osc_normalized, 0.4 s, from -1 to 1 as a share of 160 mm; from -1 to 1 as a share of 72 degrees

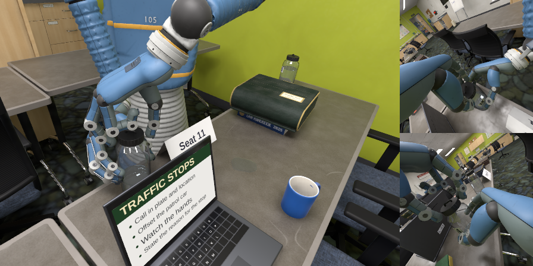R 827 -7 97, 64 64 -43, 70 -71 0, 78, tips 26 23 198, 36 127 200, 7 126 200, -22 125 194. L 829 -5 202, -1 0 -100, -21 98 0, 72, tips 27 -26 198, 42 -123 200, 11 -124 200, -18 -65 106. Camera 1342 104 559, -82 11 -57, 9 99 7

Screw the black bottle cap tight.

[0.003, 0.000, 0.000, 0.000, 0.000, 0.000, 0.18, 0.000, 0.000, 0.000, 0.000, 0.000, 0.000, 0.000, 0.000, 0.000, 0.000, 0.000, 0.000, -0.006, -0.007, 0.004, -0.002, 0.001, 0.301, 0.06, 0.000, 0.000, 0.000, 0.000, 0.000, 0.000, 0.000, 0.000, 0.000, 0.000, 0.000, 0.000]
